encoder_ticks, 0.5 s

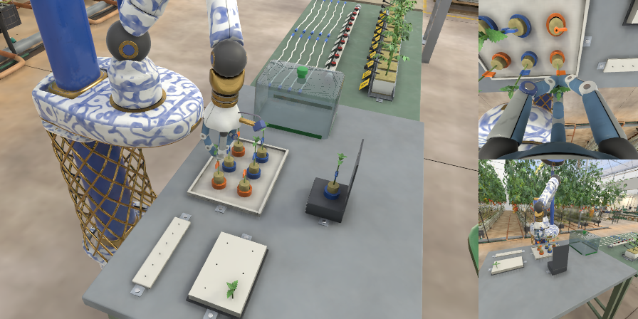R joints -38 31 -62 128 33 46 70, 376 -99 117, -8 -3 -100, -44 -89 7, 0, tips 0 -6 147, 6 3 147, -9 5 147. Torso joints 590. Base. Camera 726 -745 719, -32 69 -65, 90 43 3
1621,2397,1343,3504,2427,2568,2839,0,0,-6,147,6,3,147,-9,5,147,590,0,0,2048

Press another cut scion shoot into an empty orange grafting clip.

1630,2402,1354,3508,2435,2559,2832,0,0,-4,146,4,3,146,-4,2,144,590,0,0,2048
